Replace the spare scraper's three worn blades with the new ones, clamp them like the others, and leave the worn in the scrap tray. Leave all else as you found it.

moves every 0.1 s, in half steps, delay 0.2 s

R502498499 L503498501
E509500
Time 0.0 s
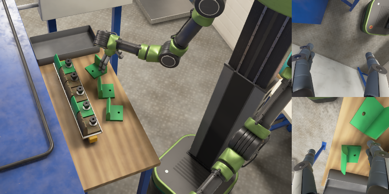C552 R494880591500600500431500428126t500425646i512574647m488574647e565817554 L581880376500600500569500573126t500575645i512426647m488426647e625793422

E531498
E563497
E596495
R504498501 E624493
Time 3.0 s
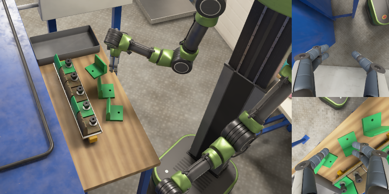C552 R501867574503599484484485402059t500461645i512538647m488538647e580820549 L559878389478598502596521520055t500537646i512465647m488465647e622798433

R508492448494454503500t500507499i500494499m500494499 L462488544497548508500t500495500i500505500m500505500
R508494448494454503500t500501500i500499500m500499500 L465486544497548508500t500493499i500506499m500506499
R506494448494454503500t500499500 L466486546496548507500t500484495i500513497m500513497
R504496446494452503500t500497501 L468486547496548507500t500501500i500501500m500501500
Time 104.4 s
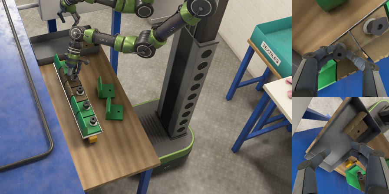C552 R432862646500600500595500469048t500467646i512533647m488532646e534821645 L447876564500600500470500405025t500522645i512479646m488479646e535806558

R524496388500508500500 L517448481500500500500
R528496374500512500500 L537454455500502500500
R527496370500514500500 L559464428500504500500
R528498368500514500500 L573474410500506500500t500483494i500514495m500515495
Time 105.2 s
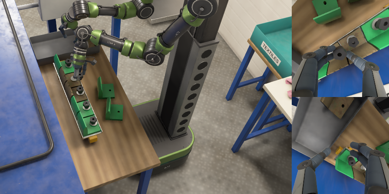C552 R438861613500600500591500459048t500467646i512533647m488532646e531820642 L458864551500600500473500404025t500521645i512480646m488479646e547814551

R526504369498514499500 L584494395498510499500
R527506370499514497500 L584494395498508499500
R527510372499512497500 L586494396500508500500
R526514374500512500500 L586496396500508500500
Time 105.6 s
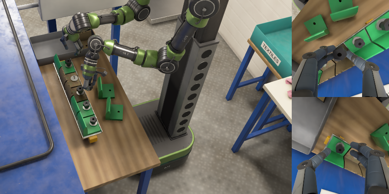C552 R442862591500600499587499451048t500467646i512533647m488532646e525819635 L471862533500600500467500406025t500521644i512480646m488479646e563819545

R524520392500510500500 L585496398500508500500
R518528420 L582498399498508499500
R511528455 L576498409498506499500
L563498427498504499500
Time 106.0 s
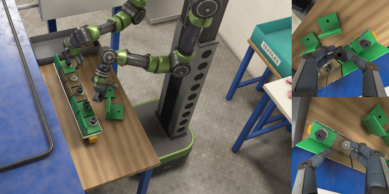C552 R446864570501600500584499445048t500467646i512533647m488532646e518816624 L485862516500600501463501407025t500521644i512480646m488479646e576820543

R502508495 L544498452
hold
hold
hold
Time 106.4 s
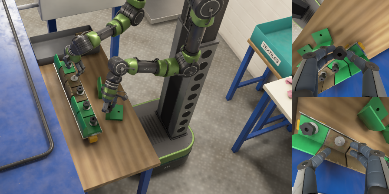C552 R447868564501600500583499444048t500467646i512533647m488532646e517815620 L496861502500600501460501408025t500521644i512480646m488479646e584821545

hold
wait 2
R502498505 L501498503
L498498504
hold
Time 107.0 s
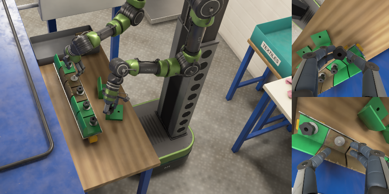C552 R447868564501600500583499444048t500467646i512533647m488532646e517815620 L497862501500600500460500408025t500521644i512480646m488479646e585821545

hold
hold
hold
R500516500
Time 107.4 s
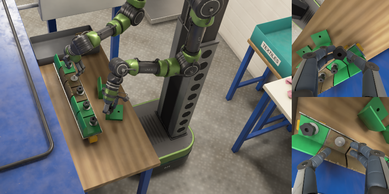C552 R447868564501600500583499444048t500467646i512533647m488532646e517815621 L496861501500600500460500408025t500521644i512480646m488479646e584821545

R500536500
R499562502
R501574503498502499500
R501570503
R501554503
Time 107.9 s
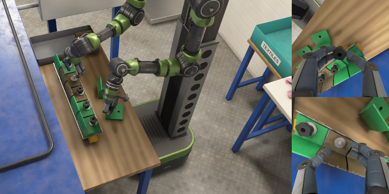C552 R447873564501600500583499444048t500467646i512533647m488532646e517815620 L497861501500600500460500408025t500521644i512480646m488479646e584821545

R502530501
hold
R502502501
hold
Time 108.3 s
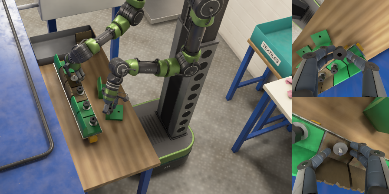C552 R447883564502600499582498443048t500467646i512533647m488532646e516815620 L496861501500600500460500408025t500521644i512480646m488479646e584821545

L502500501
hold
Rt500505500i500495500m500495500
Lt500479492i500520492m500520493
Rt500505500i500495500
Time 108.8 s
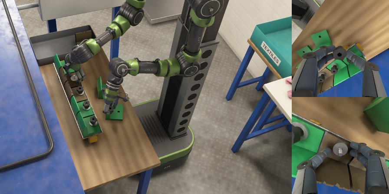C552 R447883564501600499582499443047t500467645i512532647m488532646e516815620 L497862501500600500460500408025t500521644i512480646m488479646e584821545

R504502502t500505500i500495500m500495500
Rt500505500i500495500
Rt500505500i500495500m500496500
Rt500505500i500495500m500496500
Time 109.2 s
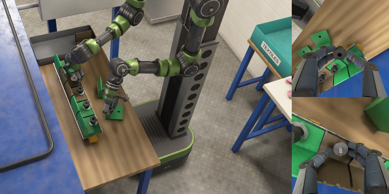C552 R447883564501600499582499443036t500472645i512526647m488525646e516815620 L497862501500600500460500408025t500521645i512480646m488479646e584821545

Rt500505500i500495500m500496500
Rt500501500i500499500m500501500
Rt500506498i500496499m500497499
Rt500512496i500491497m500492497
Rt500516495i500488496m500488497
R504494502m500489497
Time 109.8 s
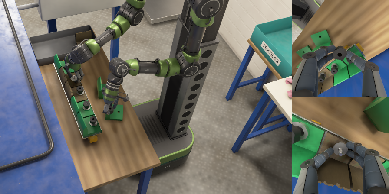C552 R447883564501600499582499443030t500475645i512523647m488523646e516815620 L497862501500600500460500408025t500521645i512480646m488479646e584821545

R504482502
R502470501m500489497
R502460501i500488496
R501466503
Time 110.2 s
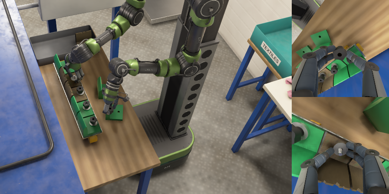C552 R447882564502600499582498443028t500476645i512522646m488522646e516815620 L497862501500600500460500408025t500521645i512480646m488479646e584821545

R501476503
hold
hold
R502498501
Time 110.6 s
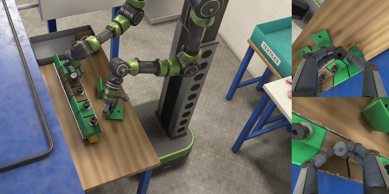C552 R447877564502600499582498443028t500476645i512522646m488522646e517815621 L497862501500600500460500408025t500521645i512480646m488479646e584821545

hold
R502496501
R502480501
R506468507
R524478530
R545502557
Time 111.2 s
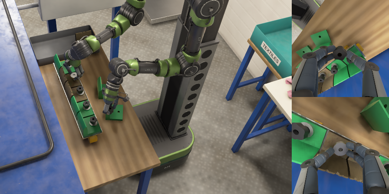C552 R447876564502600499582498443028t500476645i512522646m488522646e517815621 L497862501500600500460500408025t500521645i512480646m488479646e584821545

R562536578
R568562587
R570580588
R565590584
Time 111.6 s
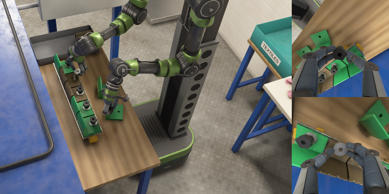C552 R452876571502600499582498443028t500476645i512522646m488522646e522818627 L497862501500600500460500408025t500521645i512480646m488479646e584821545

R556596571
R544594554
R527578534
R514556517
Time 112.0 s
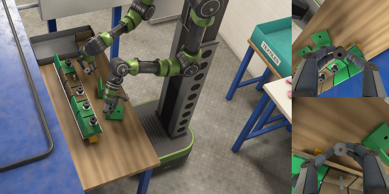C552 R463890585502600499582498443028t500476645i512522646m488522646e533820640 L497862501500600500460500408025t500521645i512480646m488479646e584821545

R506530507
hold
R502502501
hold
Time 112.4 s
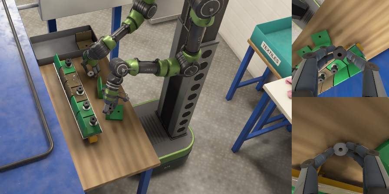C552 R466901589502600499582498443028t500476645i512522646m488522646e535821642 L497862501500600500460500408025t500521645i512480646m488479646e584821545

hold
Rt500507498i500494498m500494498
Rt500499500i500499500m500499500
Rt500499500i500501500m500502500
Rt500498500i500503500m500503500
Rt500497500i500504500m500504500
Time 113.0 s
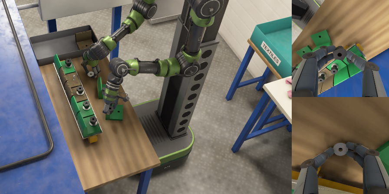C552 R466901589502600499582498443030t500475645i512522647m488522646e535821642 L497862501500600500460500408025t500521645i512480646m488479646e584821545

Rt500494500i500507500m500507500
hold
hold
hold
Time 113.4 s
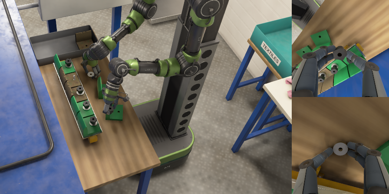C552 R466901589502600499582498443038t500471645i512527647m488527647e535821642 L497862501500600500460500408025t500521645i512480646m488479646e584821545

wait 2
R502498501
R502488501
R502470501
R498444499500492500500
R495416496498480499500 Lt500480493i500520492m500520492
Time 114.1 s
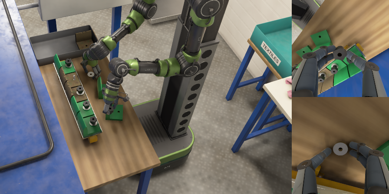C552 R466901589502600499582498443045t500468645i512531647m488531647e535821642 L497862501500600500460500408025t500521645i512480646m488479646e584821545

R484396486499466497500
R474386475497454497500
R459388460498444495500
R447394448498436495500
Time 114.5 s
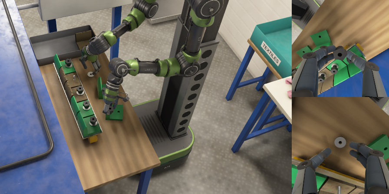C552 R465889588502600498587497451045t500468645i512531647m488531647e537821644 L497862501500600500460500408025t500522645i512480646m488480646e584821545

R434406436499432493500
R427418428499428493500
R419434420501430494500
R415450416501432494500
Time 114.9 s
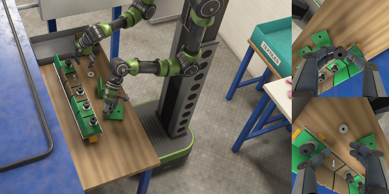C552 R457872580506600499598494483045t500468645i512531647m488531647e532820639 L497862501500600500460500408025t500522645i512481646m488480646e584821545

R413474415501438494500
R417502417500446496500
R433536433499460497500
R461568461498476499500
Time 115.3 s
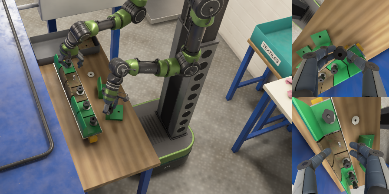C552 R444863566511599503597489522045t500468645i512531647m488531647e518817627 L497862501500600500460500408025t500522645i512481646m488480646e584821545

R485582485
R501578498499496502500
R504558502
R504532502
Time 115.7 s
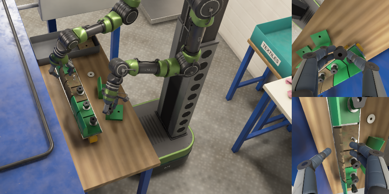C552 R435872558512599505591487539045t500468645i512531647m488531647e509813620 L496862501500600500460500408025t500522645i512481646m488480646e584821545

hold
hold
hold
hold
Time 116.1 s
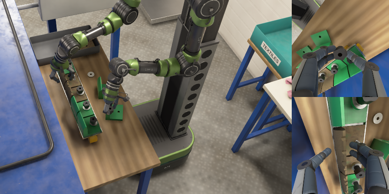C552 R435879558511599505591488540045t500468645i512531647m488531647e509812619 L497862501500600500460500408025t500522645i512481646m488480646e584821545

Rt500504500i500496500m500496500
Ri500495500m500495500
Rt500504500i500495500m500495500
Rt500504500i500495500m500495500
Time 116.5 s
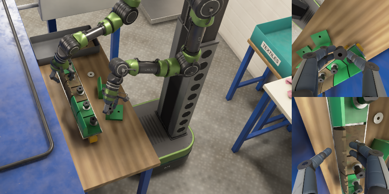C552 R435879558511599505591488540042t500470645i512529647m488529647e509813619 L497862501500600500460500408025t500522645i512481646m488480646e584821545

Rt500504500i500495500m500495500
Rt500504500i500495500m500495500
Rt500504500i500495500m500495500
Rt500504500i500495500m500495500
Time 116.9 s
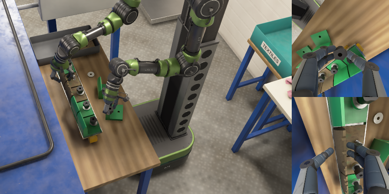C552 R435879558511599505591488540031t500475645i512523647m488523646e509813619 L497862501500600500460500408025t500522645i512481646m488480646e584821545

Rt500504500i500495500m500495500
Rt500504500i500495500m500495500
Rt500504501i500499500m500499500
Rt500499500i500499499
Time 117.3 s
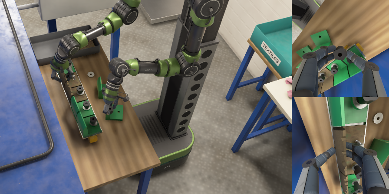C552 R435879558511599505591488540021t500480645i512518647m488518647e509813619 L497862501500600500460500408025t500522645i512481646m488480646e584821545

Rt500508497i500492497m500492497
Rt500517492i500485494m500485494
R501496503t500523489i500480492m500480492
R501478503t500521490
R501456503
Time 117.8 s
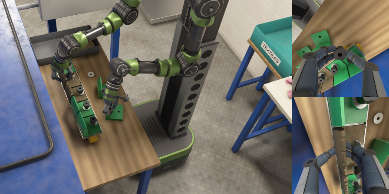C552 R435879558511599505591488540017t500482644i512516646m488516646e509813619 L497862501500600500460500408025t500522645i512481646m488480646e584821545

R502434501
R502422501
R500412500500502500500
R499404502501504498500
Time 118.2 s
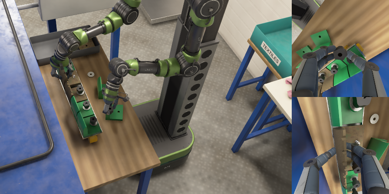C552 R435873558511599505591488540016t500483644i512516646m488516646e509813620 L497862501500600500460500408025t500522645i512481646m488480646e584821545

R497392507501514498500
R492380518501524498500
R482376540500536500500
R470382563500546500500
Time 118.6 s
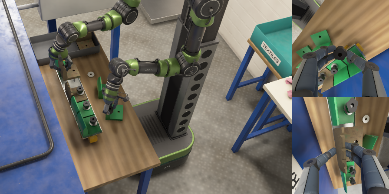C552 R434857558511599504593488536016t500483644i512516647m488516646e509812619 L497862501500600500460500408025t500522645i512481646m488480646e584821545

R456406588500554500500 Lt500478492i500519492m500519493
R446432607501558498500
R439466622501562498500
R434490628501564498500
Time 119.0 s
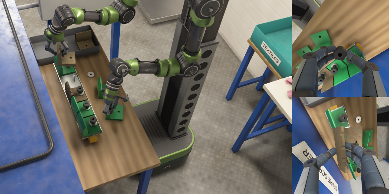C552 R429839568512599500599488511016t500483644i512516647m488516646e505811619 L497862501500600500460500408025t500522645i512481646m488480646e584821545

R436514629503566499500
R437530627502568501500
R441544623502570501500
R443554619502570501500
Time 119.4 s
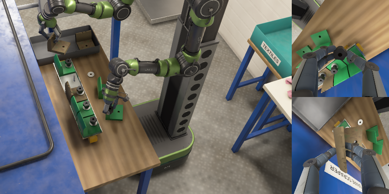C552 R418838589512599496596487474016t500483644i512516646m488516646e500810624 L497862501500600500460500408025t500522645i512481646m488480646e584821545

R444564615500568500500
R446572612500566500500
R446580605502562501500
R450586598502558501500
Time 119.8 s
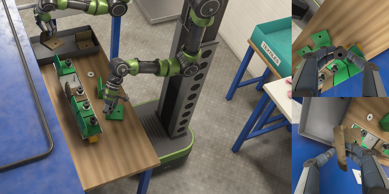C552 R408848608510599492578487439016t500483644i512516646m488516646e496810630 L497862501500600500460500408025t500522645i512481646m488480646e585821545

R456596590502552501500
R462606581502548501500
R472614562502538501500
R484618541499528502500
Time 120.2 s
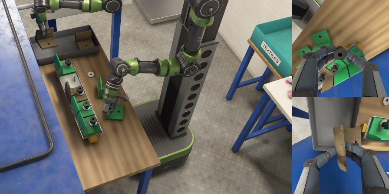C552 R399863624507599489554487417016t500483644i512516646m488516646e490807634 L496862501500600500460500408025t500522645i512481646m488480646e585821545

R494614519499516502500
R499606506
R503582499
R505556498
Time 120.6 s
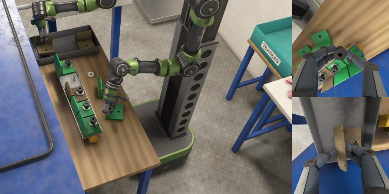C552 R396883632506599488540487409016t500483644i512516646m488516646e483803636 L496862502500600500460500408025t500522645i512481646m488480646e585821545

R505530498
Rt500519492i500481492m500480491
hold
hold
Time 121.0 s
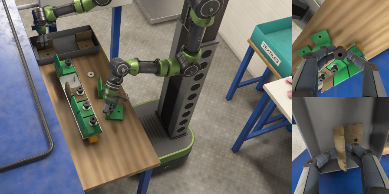C552 R395891631505599489540488409016t500484643i512516646m488516647e477798635 L497861501500600500460500408025t500522645i512481646m488480646e585821545

hold
R507516499t500509497i500490497m500489496
R507514499t500499500i500499500m500499500
Rt500499500i500501500m500501500
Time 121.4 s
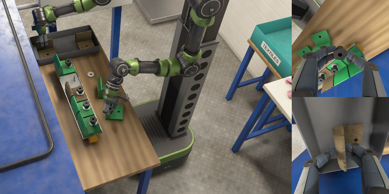C552 R395891631505599489539488409016t500483643i512516646m488516647e476797635 L497862501500600500460500408025t500522645i512481646m488480646e584821545

Rt500498500i500503500m500503500
Rt500497500i500504500m500504500
Rt500491501i500509500m500510500
Rt500488502i500511501m500512500
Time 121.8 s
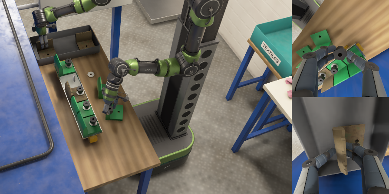C552 R395893631505599488540487409021t500481644i512519646m488519647e476798635 L496862501500600500460500408025t500522645i512481646m488480646e584821545

Rt500491502
Rt500495501
Ri500503500
R502498501
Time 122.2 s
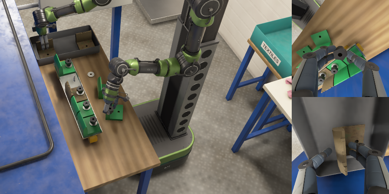C552 R396893631505599488540487409043t500469646i512529647m488530647e477798635 L497861502500600500460500408025t500522645i512481646m488480646e585821545

hold
hold
hold
R504484502
R502462501
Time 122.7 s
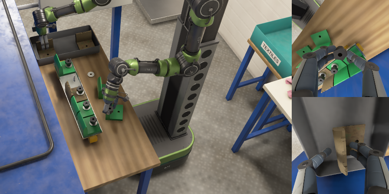C552 R396893631505599488540487409046t500468646i512531647m488531647e477798635 L496862501500600500460500408025t500522645i512481646m488480646e584821545

R503434499
R509410495
R527404479500492500500
R558416454500482500500
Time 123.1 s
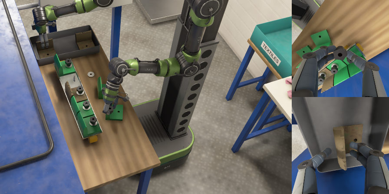C552 R395889631505599488540487409046t500468646i512531647m488531647e480800635 L497862501500600500460500408025t500522645i512481646m488480646e585821545

R586440429500472500500
R604458415501464498500
R611470407501458498500
R612478406501452498500
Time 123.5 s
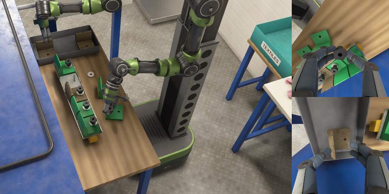C552 R402875625505599489547488412046t500468646i512531647m488531647e492808635 L496862502500600500460500408025t500522645i512481646m488480646e585821545

R612484406500448500500
R611486407498446499500
R611490407498444499500
R611492407498444499500
